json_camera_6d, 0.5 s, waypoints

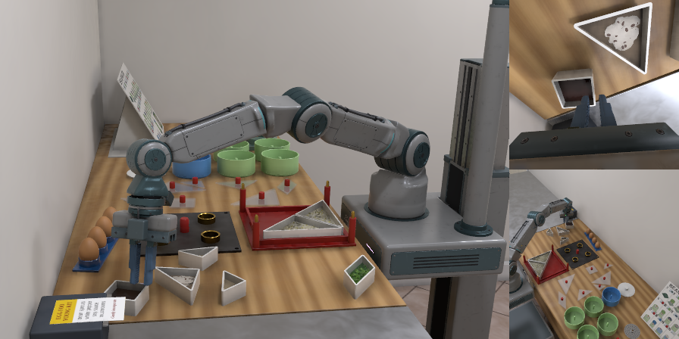R -211 202 1186, -7 100 4, 98 8 -20, 16. Base. Camera 609, 2 -95 -30
{"arm": {"position": [-0.211, 0.202, 1.186], "rotation": [0.205, -0.030, 0.978, 0.976, 0.077, -0.202], "gripper": 0.016}, "base": [0.000, 0.000, 0.000]}

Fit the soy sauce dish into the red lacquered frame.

{"arm": {"position": [-0.211, 0.228, 1.194], "rotation": [0.195, -0.030, 0.980, 0.978, 0.080, -0.192], "gripper": 0.016}, "base": [0.000, 0.000, 0.000]}
